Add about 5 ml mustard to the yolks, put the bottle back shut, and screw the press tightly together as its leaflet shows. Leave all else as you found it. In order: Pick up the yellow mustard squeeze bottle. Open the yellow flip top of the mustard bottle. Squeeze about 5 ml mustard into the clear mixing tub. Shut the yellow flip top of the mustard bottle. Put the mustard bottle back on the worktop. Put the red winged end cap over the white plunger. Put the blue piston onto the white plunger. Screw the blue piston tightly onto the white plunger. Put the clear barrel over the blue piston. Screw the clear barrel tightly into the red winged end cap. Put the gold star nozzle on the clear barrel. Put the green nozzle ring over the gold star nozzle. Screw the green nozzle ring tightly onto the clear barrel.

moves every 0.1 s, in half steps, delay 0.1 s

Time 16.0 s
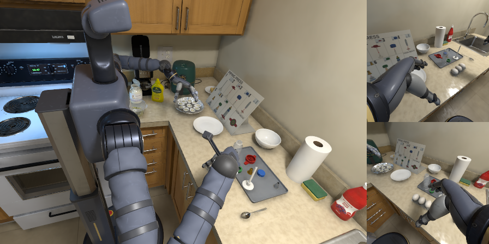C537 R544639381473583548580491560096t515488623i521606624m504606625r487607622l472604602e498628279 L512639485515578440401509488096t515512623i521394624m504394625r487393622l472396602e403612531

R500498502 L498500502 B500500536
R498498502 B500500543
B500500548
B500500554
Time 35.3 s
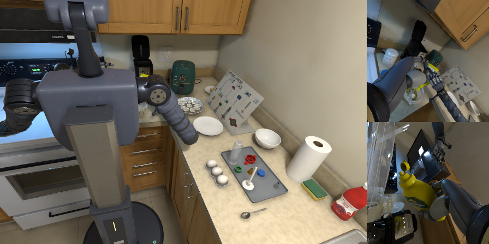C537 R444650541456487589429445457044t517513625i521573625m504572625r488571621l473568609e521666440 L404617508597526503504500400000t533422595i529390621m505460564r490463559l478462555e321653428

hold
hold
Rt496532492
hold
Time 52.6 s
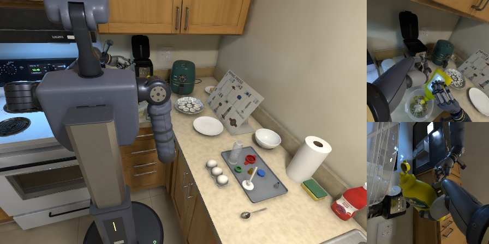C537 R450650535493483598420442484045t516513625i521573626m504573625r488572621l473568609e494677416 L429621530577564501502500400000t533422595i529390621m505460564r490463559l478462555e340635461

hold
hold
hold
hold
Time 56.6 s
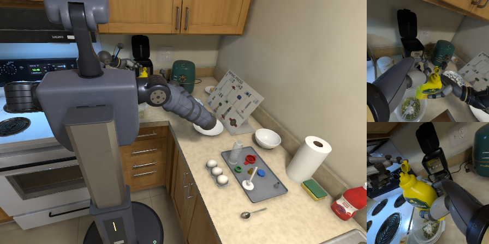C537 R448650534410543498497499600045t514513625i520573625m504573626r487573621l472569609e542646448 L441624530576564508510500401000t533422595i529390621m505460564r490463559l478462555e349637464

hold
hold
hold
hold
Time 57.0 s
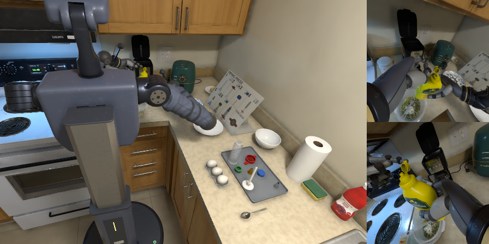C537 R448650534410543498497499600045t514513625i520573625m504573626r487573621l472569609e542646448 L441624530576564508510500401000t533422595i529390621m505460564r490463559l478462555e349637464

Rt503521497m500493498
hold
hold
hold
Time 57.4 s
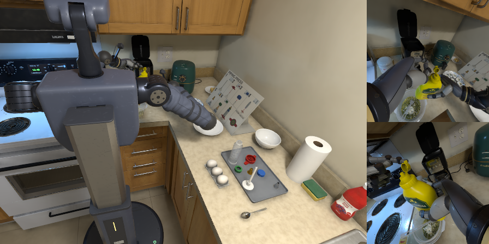C537 R448650534410543498497499600045t515513625i520573625m504573626r487572621l472568609e542646448 L441624530576564508510500401000t533422595i529390621m505460564r490463559l478462555e349637464

hold
hold
hold
hold
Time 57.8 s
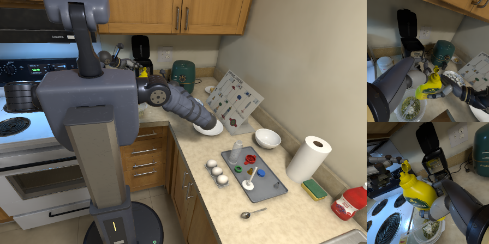C537 R448650534410543498497499600045t515513625i520573625m504573626r487572621l472568609e542646448 L441624530576564508510500401000t533422595i529390621m505460564r490463559l478462555e349637464

hold
hold
hold
hold
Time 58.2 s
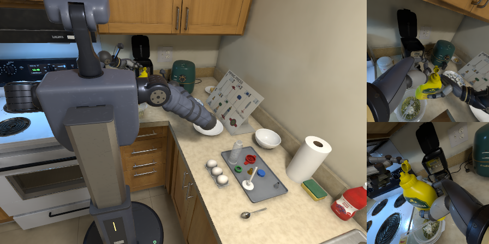C537 R448650534410543498497499600045t515513625i520573625m504573626r487572621l472568609e542646448 L441624530576564508510500401000t533422595i529390621m505460564r490463559l478462555e349637464

hold
hold
hold
hold
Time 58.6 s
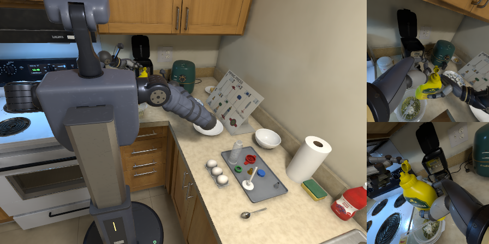C537 R448650534410543498497499600045t515513625i520573625m504573626r487572621l472568609e542646448 L441624530576564508510500401000t533422595i529390621m505460564r490463559l478462555e349637464

hold
hold
Rt502525496i500489498m501492498r500497499 L513502494500502500500
Rt503532493i500486497m501490497r500496499l500499500 L526506488500504500500
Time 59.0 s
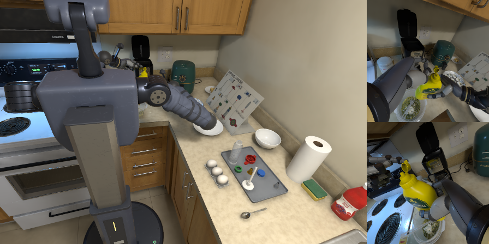C537 R448650534410543498497499600045t515513625i520573625m504573626r487572621l472568609e542646448 L442624530576564507509500400000t533422595i529390621m505460564r490463559l478462555e350637464

Rt503533492i500485497 L529510482
Rt503534492i500484497m501489497 L524508477e506502499
Rr501496499l501498500 L513494478e502496502
R498498498 L505480480
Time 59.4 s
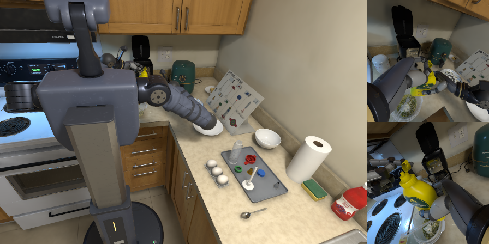C537 R448650534410543498497499600044t515514625i521573626m504573626r487572621l472568609e542646448 L447625526576564506508500400000t533422595i529390621m505460564r490463559l478462555e352638464

Rm500489497 L503476476
L504480472
L505488468
L505496468
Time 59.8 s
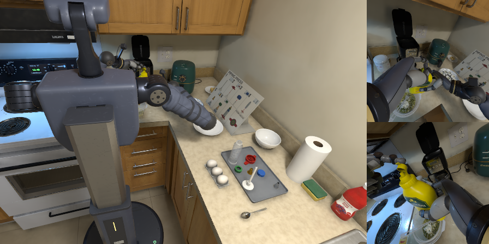C537 R448650534410543498497499600044t515514625i521573626m504573626r487572621l473568609e542646448 L448621520577564507508500400000t533422595i529390621m505460564r490463559l478462555e352637465

L502504472
L499510478
L498512486
L499510494
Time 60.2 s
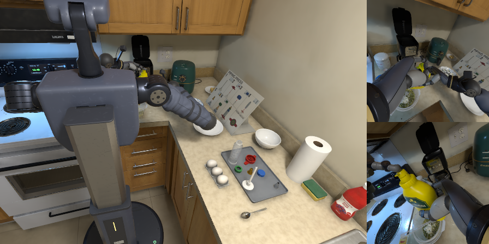C537 R448650534410543498497499600044t516514625i521573626m504573626r487572621l473568609e542646448 L448622515577564507508500400000t533422595i529389621m505460564r490463559l478462555e352639463

L498508498
L500504500i499501501
L500490498i498502501
L497476495i497502501
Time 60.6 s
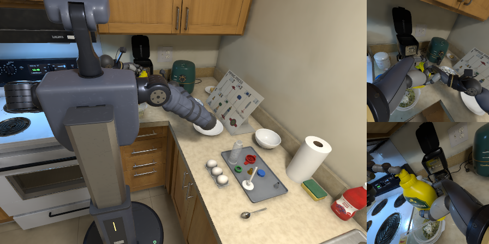C537 R448650534410543498497499600044t516514625i521573626m504573626r487572621l472568609e542646448 L448622515577564507508500400000t533422595i529390621m505460564r490463559l478462555e352640463

L464472495
L434476493
L446484494i501500500
hold
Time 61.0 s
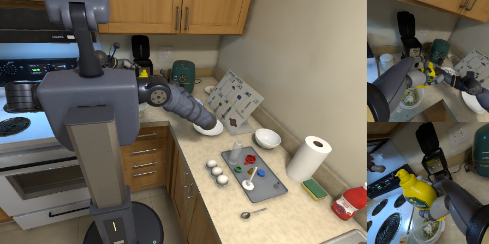C537 R448650534410543498497499600044t516514625i521573626m504573626r487572621l473568609e542646448 L438618514577564507508500400000t533422595i528391621m505460564r490463559l478462555e345638462

hold
Rt501534492
L502500498
hold
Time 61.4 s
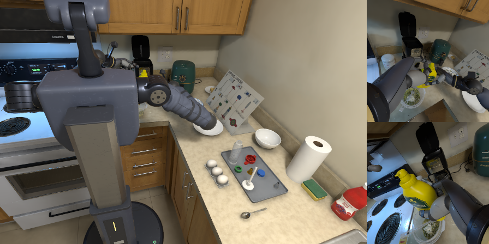C537 R449650534410542498497499600044t515514625i521573626m504573626r487572621l472568609e542646448 L439618514576564506508500400000t533422595i529391621m505460564r490463559l478462555e345638462

hold
hold
hold
hold
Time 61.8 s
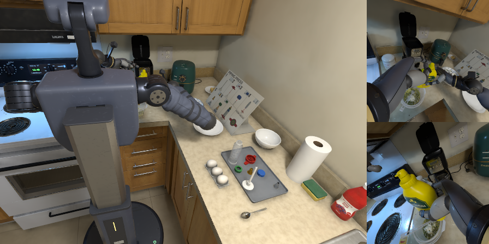C537 R448650534410543498497499600044t515514625i521573626m504573626r487572621l472568609e542646448 L438618514577564506508500400000t533422595i529391621m505460564r490463559l478462555e345638461

hold
hold
hold
hold
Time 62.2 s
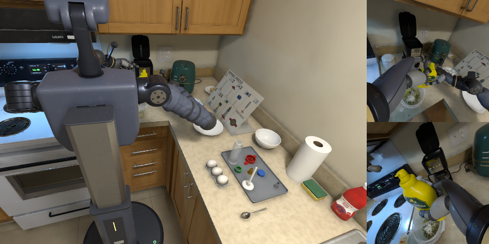C537 R448650534410543498497499600044t515514625i521573626m504573626r487572621l472568609e542646448 L438618514577564506508500400000t533422595i529391621m505460564r490463559l478462555e345638461

hold
hold
hold
hold
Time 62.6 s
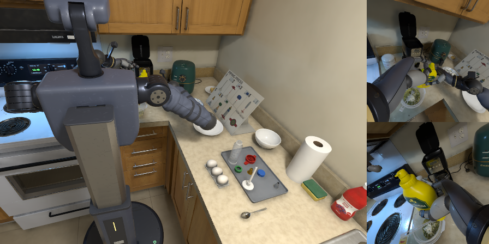C537 R448650534410543498497499600044t515514625i521573626m504573626r487572621l472568609e542646448 L438618514576564506508500400000t533422595i529391621m505460564r490463559l478462555e345638461

hold
hold
hold
hold
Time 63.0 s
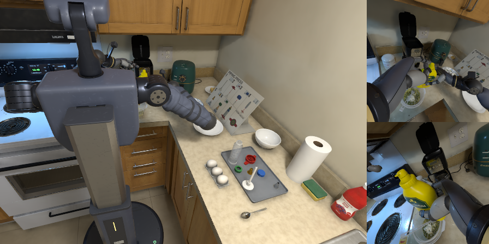C537 R448650534410543498497499600044t515514625i521573626m504573626r487572621l472568609e542646448 L438618514576564506508500400000t533422595i529391621m505460564r490463559l478462555e345638461

hold
hold
hold
hold
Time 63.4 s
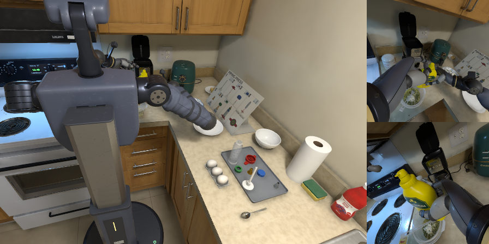C537 R448650534410543498497499600044t515514625i521573626m504573626r487572621l472568609e542646448 L438618514576564506508500400000t533422595i529391621m505460564r490463559l478462555e345638461

hold
hold
hold
hold
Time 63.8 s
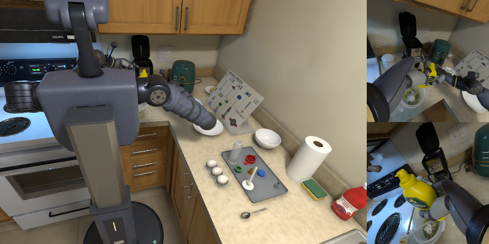C537 R448650534410543498497499600044t515514625i521573626m504573626r487572621l472568609e542646448 L438618514576564506508500400000t533422595i529391621m505460564r490463559l478462555e345638461

hold
hold
hold
hold
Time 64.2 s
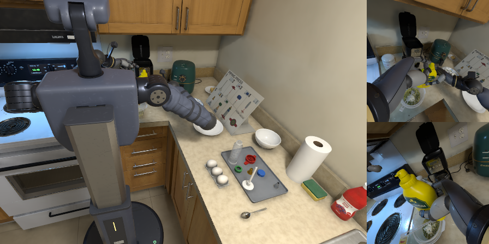C537 R448650534410543498497499600044t515514625i521573626m504573626r487572621l472568609e542646448 L438618514576564506508500400000t533422595i529391621m505460564r490463559l478462555e345638461

hold
hold
hold
hold
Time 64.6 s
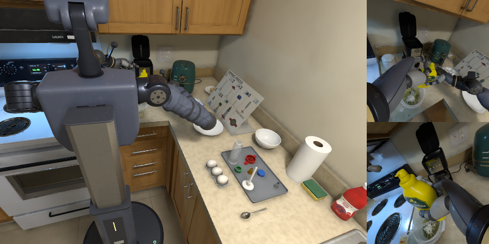C537 R448650534410543498497499600044t515514625i521573626m504573626r487572621l472568609e542646448 L438618514576564506508500400000t533422595i529391621m505460564r490463559l478462555e345638461

hold
hold
hold
hold
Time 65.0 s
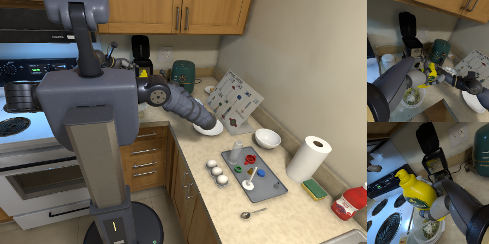C537 R448650534410543498497499600044t515514625i521573626m504573626r487572621l472568609e542646448 L438618514576564506508500400000t533422595i529391621m505460564r490463559l478462555e345638461

hold
hold
hold
hold
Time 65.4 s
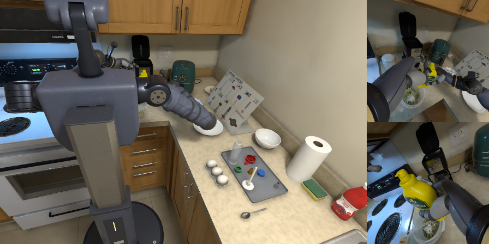C537 R448650534410543498497499600044t515514625i521573626m504573626r487572621l472568609e542646448 L438618514576564506508500400000t533422595i529391621m505460564r490463559l478462555e345638461

hold
hold
hold
hold
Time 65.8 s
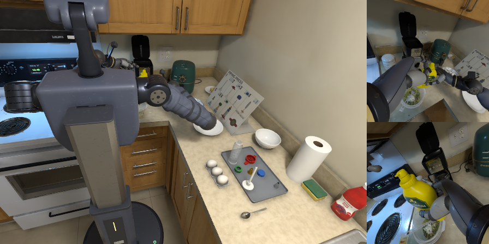C537 R448650534410543498497499600044t515514625i521573626m504573626r487572621l472568609e542646448 L438618514576564506508500400000t533422595i529391621m505460564r490463559l478462555e345638461

hold
hold
hold
hold
